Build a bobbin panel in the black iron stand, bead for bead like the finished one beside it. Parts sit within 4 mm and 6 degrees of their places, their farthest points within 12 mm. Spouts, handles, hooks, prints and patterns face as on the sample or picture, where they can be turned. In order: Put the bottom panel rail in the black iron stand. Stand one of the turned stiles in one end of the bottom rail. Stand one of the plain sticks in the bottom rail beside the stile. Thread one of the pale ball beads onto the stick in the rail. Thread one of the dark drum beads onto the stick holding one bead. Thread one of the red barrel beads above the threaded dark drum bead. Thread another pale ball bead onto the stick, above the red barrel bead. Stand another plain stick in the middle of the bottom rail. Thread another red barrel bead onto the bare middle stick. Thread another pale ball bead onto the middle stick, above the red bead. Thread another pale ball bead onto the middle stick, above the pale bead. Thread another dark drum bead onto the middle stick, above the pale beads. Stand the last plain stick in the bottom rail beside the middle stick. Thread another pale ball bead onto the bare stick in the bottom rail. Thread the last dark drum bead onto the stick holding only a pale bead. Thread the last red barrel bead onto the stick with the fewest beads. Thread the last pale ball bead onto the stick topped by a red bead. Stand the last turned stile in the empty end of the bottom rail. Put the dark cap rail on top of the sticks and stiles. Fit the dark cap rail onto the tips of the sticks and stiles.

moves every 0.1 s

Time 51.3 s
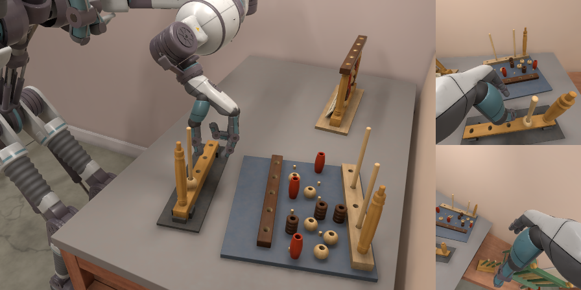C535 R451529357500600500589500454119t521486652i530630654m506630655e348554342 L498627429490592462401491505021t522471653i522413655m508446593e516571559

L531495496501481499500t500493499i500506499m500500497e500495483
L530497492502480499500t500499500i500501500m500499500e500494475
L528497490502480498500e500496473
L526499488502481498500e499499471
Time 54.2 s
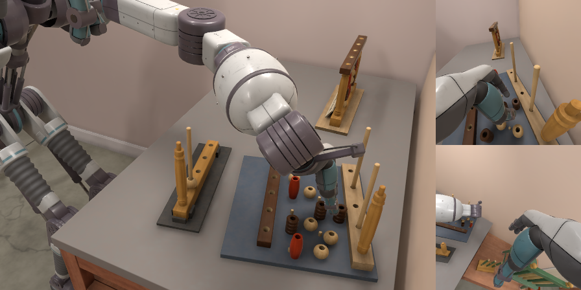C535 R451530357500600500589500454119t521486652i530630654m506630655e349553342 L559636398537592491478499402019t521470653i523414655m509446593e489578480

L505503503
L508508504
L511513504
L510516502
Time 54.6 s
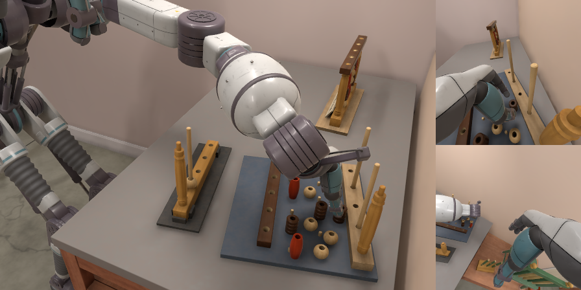C535 R451529357500600500589500454119t521486652i530630654m506630655e348553342 L563639400537593491478499402019t521470653i523414655m509446593e488579479

L508516500500500499500t500498500i500502500
L504513498t500495500i500505500
L503509499
Lt500496500i501505500
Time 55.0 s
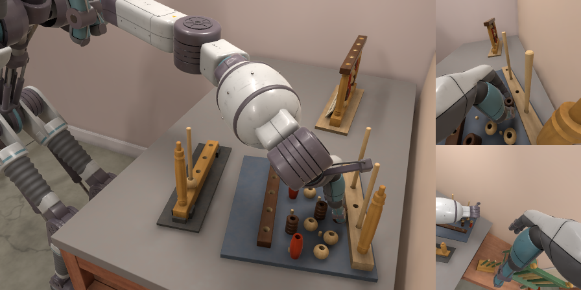C535 R451530357500600500589500454119t521486652i530630654m506630655e349553342 L565644400538592491478500402013t522465653i523418655m509446593e486582477

Lt500496500i501505500
L500500500i501505500
Lt500499500i500501500
L500500500t500496499i500504499m500500498
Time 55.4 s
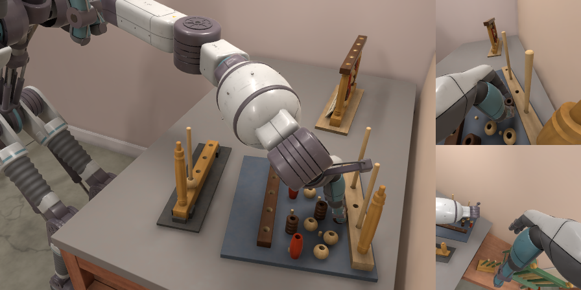C535 R451529357500600500589500454119t521486652i530630654m506630655e349553342 L565644400538592491478500402010t522464653i524421655m509446593e486583477

L500496500t501492498i501508498m500501496
L500490500t500491497i501509497
L498480500500501500500t501490498i502510497m500500496
L495473502500502500500m500500496e513483514
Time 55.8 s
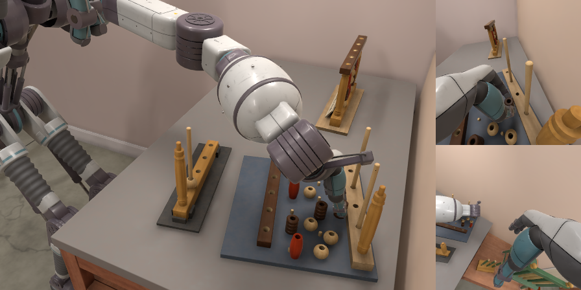C535 R451530357500600500589500454119t521486652i530630654m506630655e349553342 L564639399538592491477500403008t521463653i524422655m509446588e487581478

L489468506500506500500m500500496e524480529
L483466511500511500500m500500496e533480542
L477468514500515501500e534482549
L474472516500517501500m500500496e530483549
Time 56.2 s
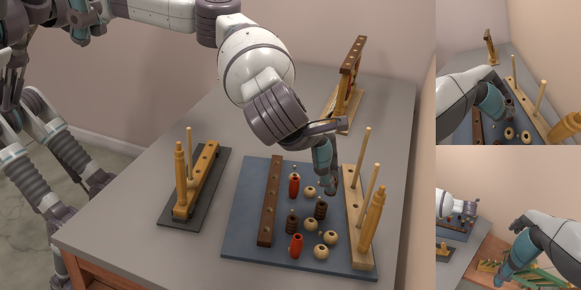C535 R451530357500600501589500454119t521486652i530630654m506630655e349554342 L556625403536592485461500408008t521463653i524422655m509446583e499573493

L472476516500518501500
L471479516501519501500m500499497
L471482515501519501500
L473483514500519501500e514486536
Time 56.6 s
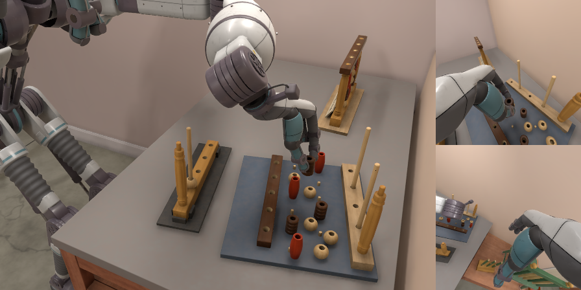C535 R451530357500600501589500454119t521486652i530630654m506630655e348554342 L544617409531592476438500421009t521463653i524422655m509445580e508567512

L474484514500518501500i501509498m500499499
L474485514500519501500
L474487513501519501500
L475485513501519501500e508490533
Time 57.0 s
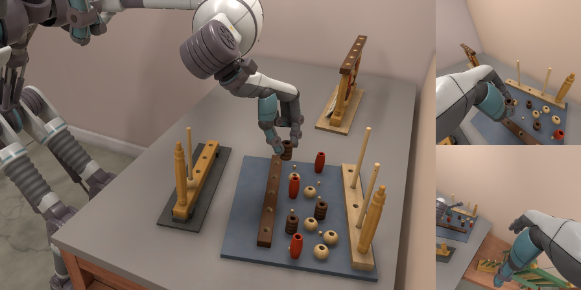C535 R451529357500600500589500454119t521486652i530630654m506630655e348553342 L533611415524592469420501440009t522463653i524422655m509444579e512563526

L475485512500519501500e506487531
L475486513500519501500
L476484512500519501500
L475487513500519501500
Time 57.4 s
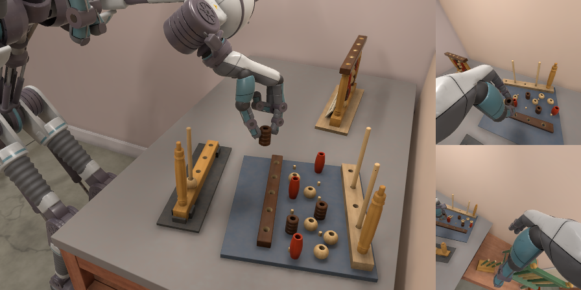C535 R451529357500600500589500454119t521486652i530630654m506630655e348553342 L524606419516592465408501461009t522463653i524422655m509444579e514558539

L474486512500518501500e503492530
L474487512500518500500e502491529
L473486512500519500500
L471485513500519501500
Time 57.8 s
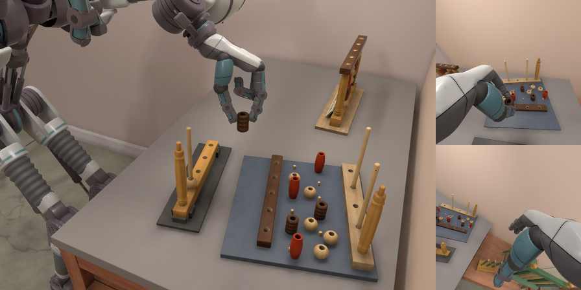C535 R451530357500600501589500454119t521486652i530630654m506630655e349554342 L511599424505592462401501490009t522463653i524422655m509444579e515555550

L469484513500519501500
L468484513500519501500e499494525
L466485511500518501500e499492523
L463486509500517501500e499492516
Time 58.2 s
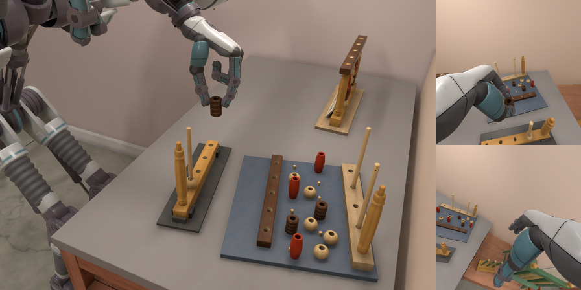C535 R451529357500600500589500454119t521486652i530630654m506630655e349554342 L496593429495592462401501516009t522463653i524422655m509444579e515553560

L466491502500513501500
L472497494500507501500
L481503489501503501500
L490505488t503491497
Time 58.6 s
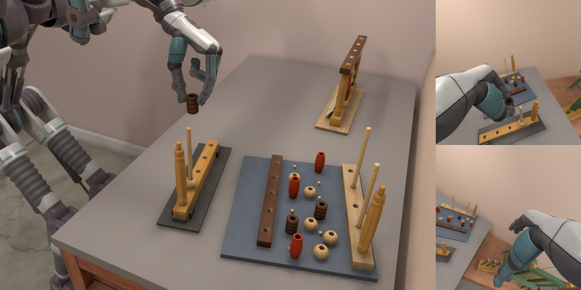C535 R451529357500600500589500454119t521486652i530630654m506630655e349554342 L485592427491593464403501525009t522463653i524422655m509444579e515552558

L497504493
hold
hold
L500499500
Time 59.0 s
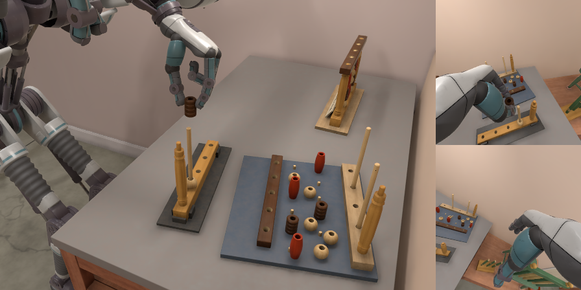C535 R451529357500600500589500454119t521486652i530630654m506630655e349554342 L485592426491593464403500525009t523463653i524422655m509444579e515552556

L500500499t500491498i501510497
hold
hold
hold
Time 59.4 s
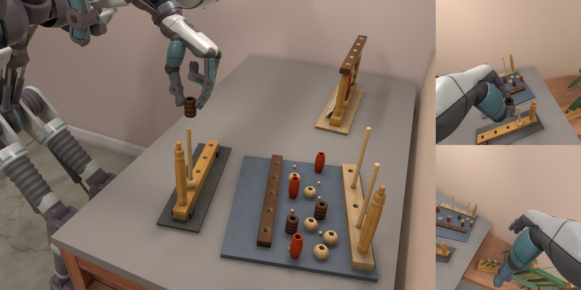C535 R451530357500600500589500454119t521486652i530630654m506630655e349554342 L485592426491593464403500525009t523463653i524422655m509444579e515552556

L499501497
L498502492
L498505487500500499500
L498507485500500498500e499499483
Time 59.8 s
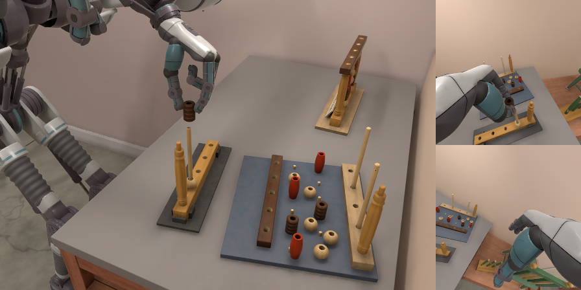C535 R451529357500600500589500454119t521486652i530630654m506630655e349554342 L485593423491593463403501525009t523463653i524422655m509444579e515553553

L498510489e500501489
L499510495e500502495
L499511500
L499513501
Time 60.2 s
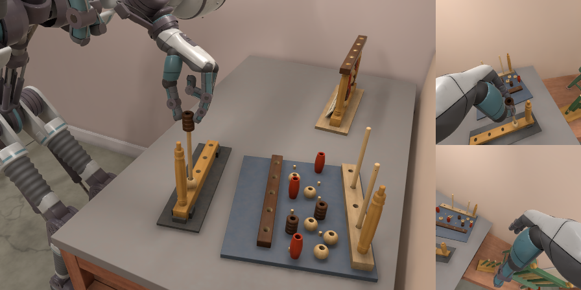C535 R451529357500600500589500454119t521486652i530630654m506630655e349553342 L484598420492593464403502525009t523463653i524422655m509444579e515554549

L499519501
L499526501
L499533501e502520501
L500539501e502521502
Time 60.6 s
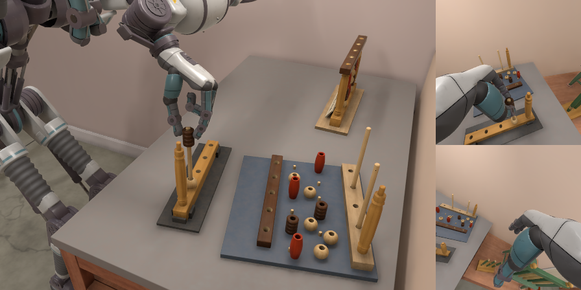C535 R451530357500600500589500454119t521486652i530630654m506630655e349554342 L484610420492593464403502526009t523463653i524422655m509444579e516560550

L500543501e501523500
L500542500e501524500
L500538500e500522499
L500531500e500518500
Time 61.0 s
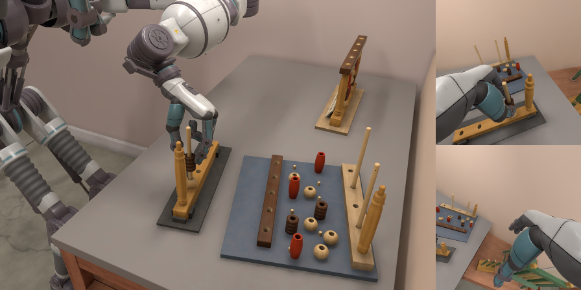C535 R451529357500600500589500454119t521486652i530630654m506630655e349554342 L484626421492593464403502526009t523463653i524422655m509444579e516570549

L500521500t499490498e500513501
L499513500t499493498i501507498e500508500
L500506500t500498500i500502500
L500504500t501500500i500499500
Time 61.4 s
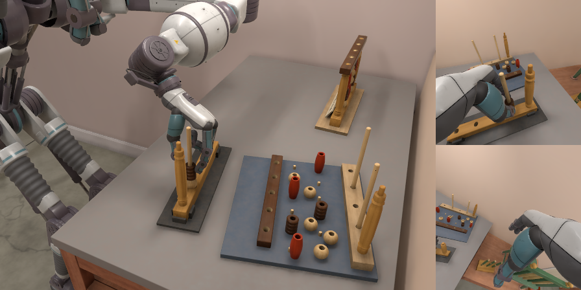C535 R451529357500600500589500454119t521486652i530630654m506630655e348553342 L484631421492593463403502526010t522464653i523421655m509444579e516573549

Lt501501500
hold
Lt501501500i500499500
Lt500503500i499497500
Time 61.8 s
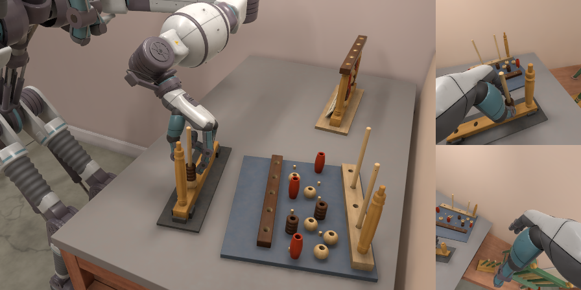C535 R451530357500600500589500454119t521486652i530630654m506630655e348553342 L484631421492593464403502525013t523465653i524420655m509444579e516574549

Lt500506500i499493500m500501504
Lt499505500i499495500m500500507
Lt499502500m500500507
Lm500499505
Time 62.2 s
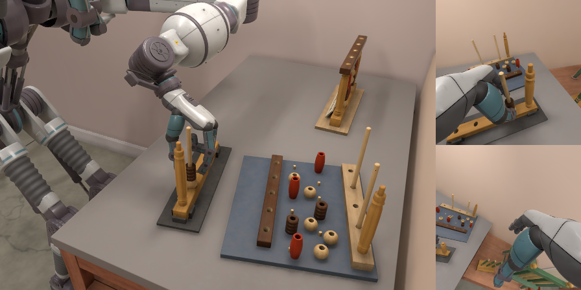C535 R451530357500600500589500454119t521486652i530630654m506630655e348553342 L484631421492593464403502525020t522470653i522414655m509445586e516574549

L500496502m500500503
L501491505m500500503
L504482510m500500503
L507475514e501484518
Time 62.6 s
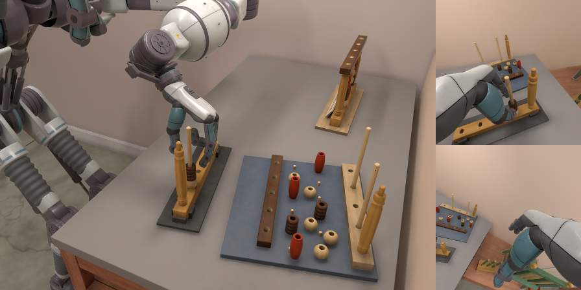C535 R451530357500600500589500454119t521486652i530630654m506630655e348553342 L484628423492593464403502526020t522470653i522414655m509445589e516572552

L517472513m500500502e501481523
L528475508e500484523
L541484497500499500500m500501502e500490517
L548491485e500495506
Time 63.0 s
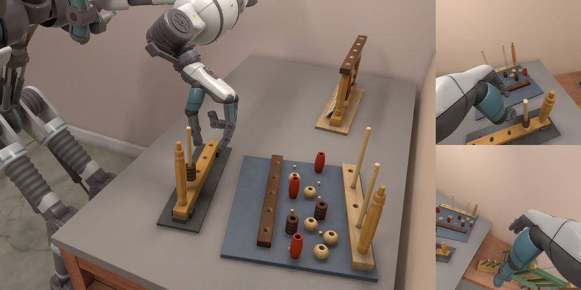C535 R451529357500600500589500454119t521486652i530630654m506630655e349553342 L498618425493593463403502525020t522470653i522414655m509445592e516566560

L548499473500499501500e500500490
L545502464e500502478
L541504458e500504470
L539505456499499500500e499505466
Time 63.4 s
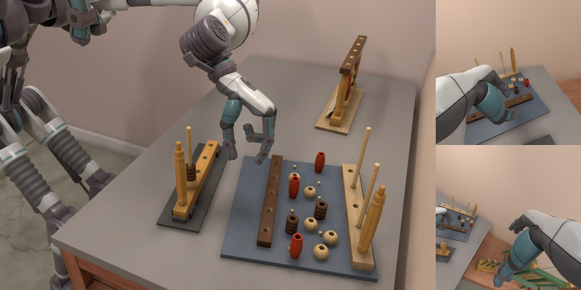C535 R451530357500600500589500454119t521486652i530630654m506630655e348553342 L516618410491593464403500524019t522470653i522414655m509446592e516566552

L537507455e498506464
L536509455499498499500e496506460
L534514456e495510461
L530518458499499499500e493512460
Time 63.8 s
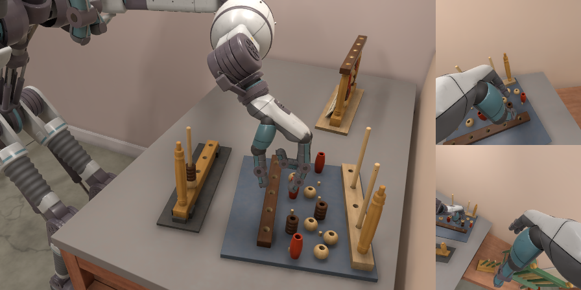C535 R451529357500600500589500454119t521486652i530630654m506630655e349553342 L529621394492593464403500523019t522470653i522414655m509446592e514568536

L521524466e493515467
L512524474e494514475
L504522485e496513484
L500514492
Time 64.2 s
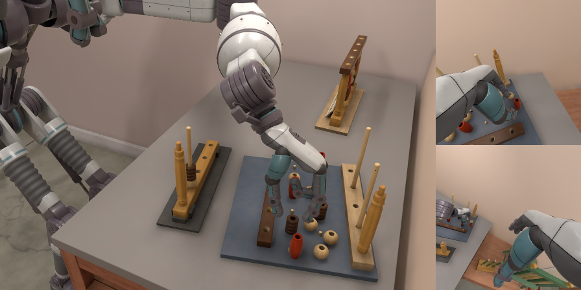C535 R451530357500600500589500454119t521486652i530630654m506630655e348554342 L536631383492593463403500523019t522470653i522414655m509446592e512573526

L499506497
L499503499
hold
hold
hold
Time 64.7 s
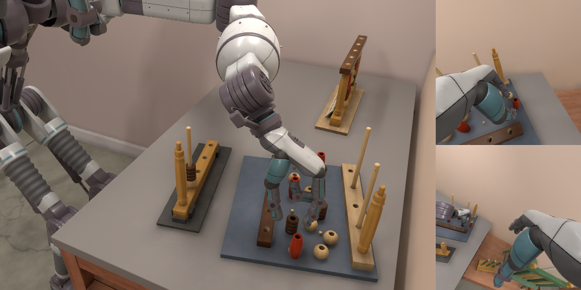C535 R451530357500600500589500454119t521486652i530630654m506630655e348553342 L535632382492593463403501523019t522470653i522414655m509446592e512575525

L503502498
L505506496
L506513492499499500500
L505520489
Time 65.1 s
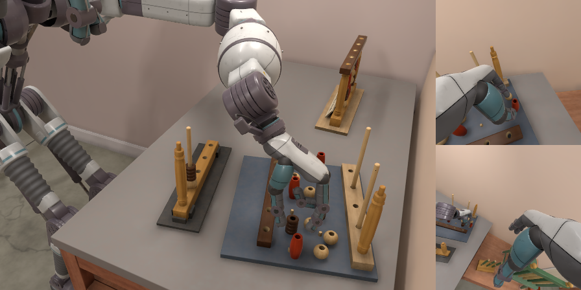C535 R451529357500600500589500454119t521486652i530630654m506630655e348553342 L538636380493592462402501522019t522470653i522414655m509446592e511576523

L502524489e496511488
L500523491500500500500t499498500i500503500
L499517493t500495500i501506500
L499511496t500495500i501506500
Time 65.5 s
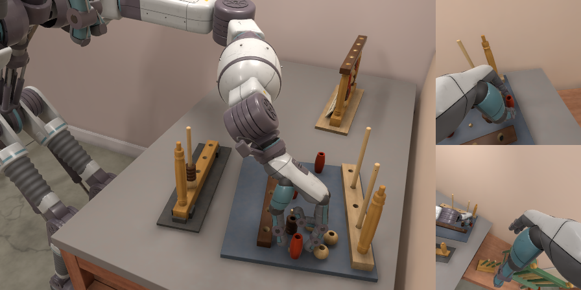C535 R451530357500600500589500454119t521486652i530630654m506630655e349554342 L538644377492592462402501522016t521468653i523417655m509446592e510581519

L499505498t500495500i501506500
Lt500496500i501506500
Lt500496500i501506500
Lt500498499i500503499
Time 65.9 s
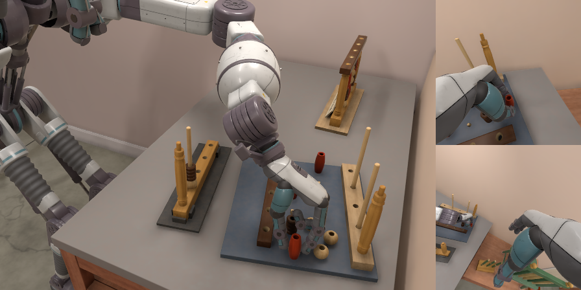C535 R451529357500600500589500454119t521486652i530630654m506630655e349554342 L537645376492592462402501522009t522464654i524423656m509446592e509582518

Lt500495498i500505498m500500498
L500496500t501491498i501509497m500501496
L499489500t501491498
L498478502t501490498m500500496e502486503
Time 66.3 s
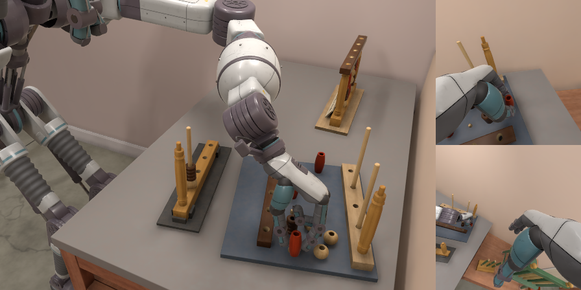C535 R451530357500600500589500454119t521486652i530630654m506630655e349554342 L537642376492592462402501522008t522463653i524424655m509446589e509581518

L496469506m500500496e504481506
L490461514t501491498m500500496e506478514
L481459522m500500496e508478523
L475460530500501500500e509477531
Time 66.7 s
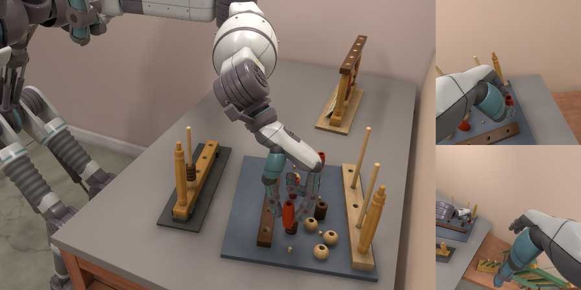C535 R451529357500600500589500454119t521486652i530630654m506630655e348553342 L533628381493592462402501522008t522463653i524424655m509446584e512573524

L470465535m500500496e508480532
L469467538501501501500e507481535
L467469539e505481532
L466472539501501501500i501509498m500499498e504483532
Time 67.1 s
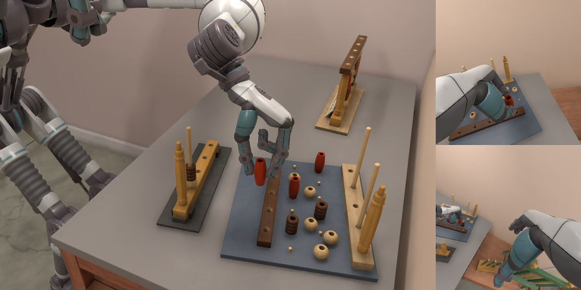C535 R451529357500600500589500454119t521486652i530630654m506630655e348554342 L519613398493592462403501523008t522463653i524424655m509446580e515565538

L466472538501502501500e503484532
L466473539e502485531
L465472539e500481528
L464473539501501501500e499482526
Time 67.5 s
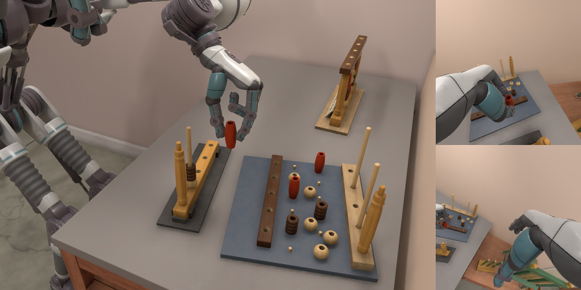C535 R451529357500600500589500454119t521486652i530630654m506630655e348553342 L504601414492592462403501524008t522463653i523424655m509445579e515558551

L464474538e499483527
L466479535502501501500e498485520
L469480528e499486515
L473487517e499490506
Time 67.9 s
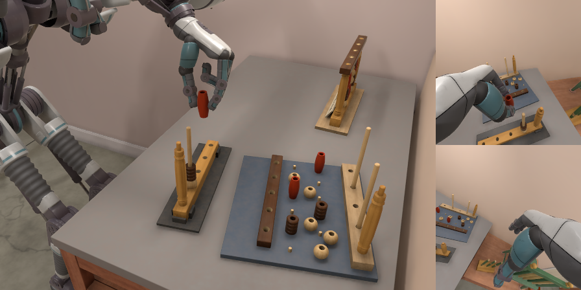C535 R451529357500600500589500454119t521486652i530630654m506630655e349553342 L491593427491592462403501524008t522463653i523424655m509445579e515552560

L478495507501501501500e499493498
L486501497e500498491
L492504492e500500488
hold
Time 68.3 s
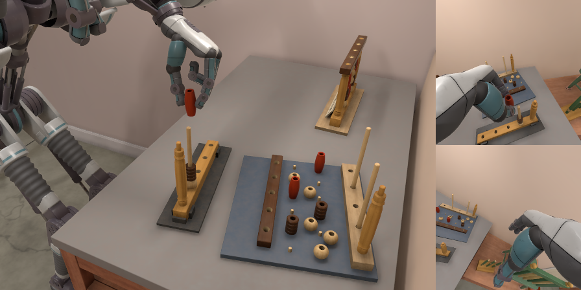C535 R451530357500600500589500454119t521486652i530630654m506630655e349553342 L485593426490592463403500525008t522463653i523424655m509445579e515551558

L499501498
L500499500
hold
hold
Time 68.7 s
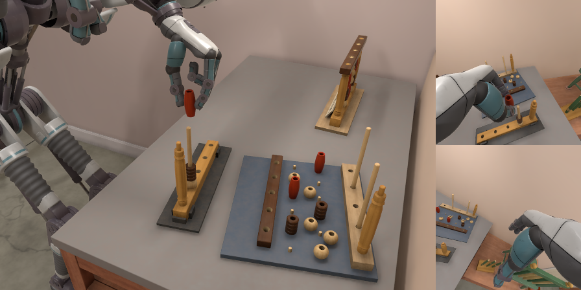C535 R451529357500600500589500454119t521486652i530630654m506630655e349554342 L485593426490592463403500525008t522463653i523424655m509445579e515551557

hold
L500501496
L499502492500500501500
L498505487501500502500
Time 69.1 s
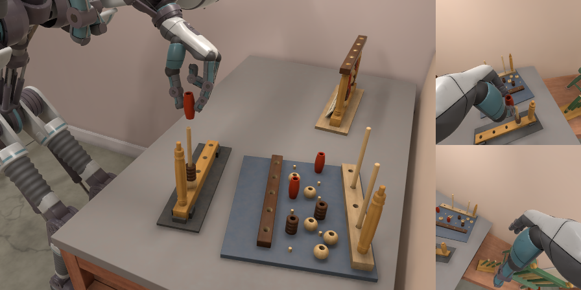C535 R451529357500600500589500454119t521486652i530630654m506630655e349554342 L485593425490592463403499525008t522463653i523424655m509445579e515551555

L498507485501500503500
L499509489
L500510495
L500511500
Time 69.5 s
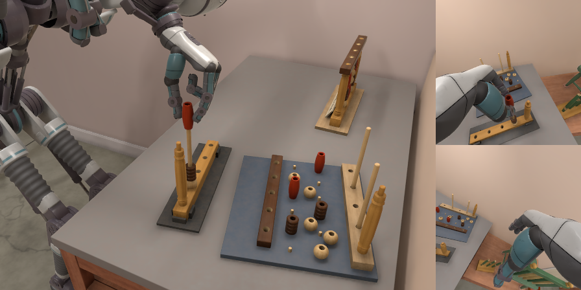C535 R451530357500600500589500454119t521486652i530630654m506630655e349554342 L484597420487592464403496525008t522463653i523424655m509445579e515553551

L499512501
L499518501e501508501
L500525500e501512500
L500533500e501517499
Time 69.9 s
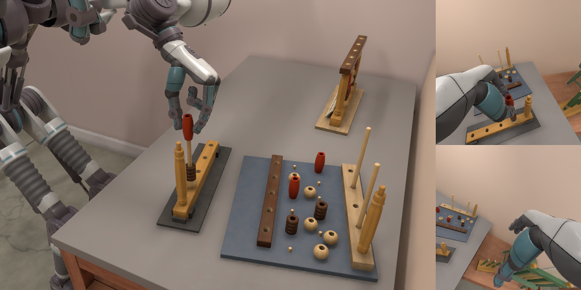C535 R451529357500600500589500454119t521486652i530630654m506630655e348553342 L484606420487592464403497525008t522463653i523424655m509445579e515557551

L500538500e501521498
L500536500e501521499
L500530500e501517500
L500521500
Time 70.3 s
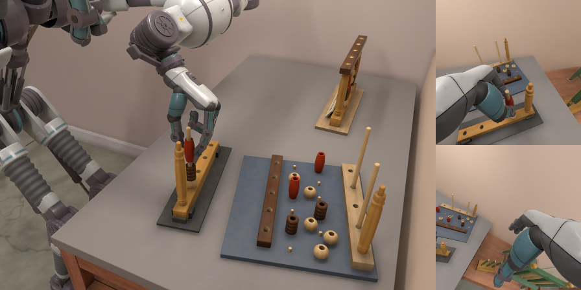C535 R451530357500600500589500454119t521486652i530630654m506630655e349554342 L484620420487592464403497526008t522463653i523424655m509445579e516565551

L500512500t501493499i501507498m500499500
L499506500t500498499i500502499m500499500
L500504500t500501500i500499500m500501500
Lm500501500
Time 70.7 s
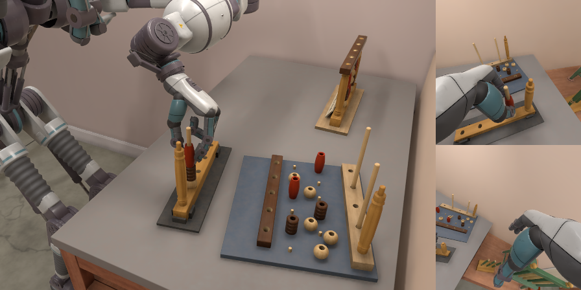C535 R451529357500600500589500454119t521486652i530630654m506630655e349554342 L484622420487592464403497526010t521464653i523423655m509444579e516568550

Li500499500
L500500500t500501500i500499500
Lt500503500i499497500
Lt500507500i499492500m500500502
Lm500501505
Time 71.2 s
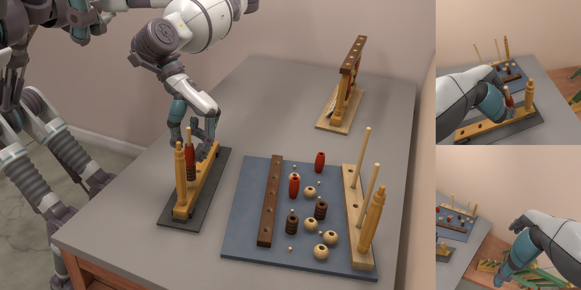C535 R451530357500600500589500454119t521486652i530630654m506630655e349554342 L484622420487592464403497525016t521468653i523418655m509445579e516568551

Lt500502500i500496500m500500507
L500499501t500499500m500500508
L500496503m499500508
L502491505m499500506
